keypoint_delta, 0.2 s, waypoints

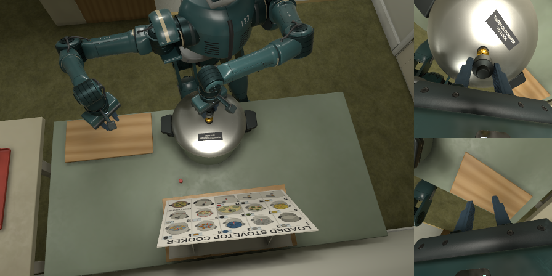R -323 921 386, 0 100 -1, -64 -1 -77, 34. L 15 914 427, 0 100 0, -80 0 -60, 37. Base. Camera 1962, 1 94 34, 100 -1 0

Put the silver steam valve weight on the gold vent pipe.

R500500500 L501506500507501506492501495 B500500500
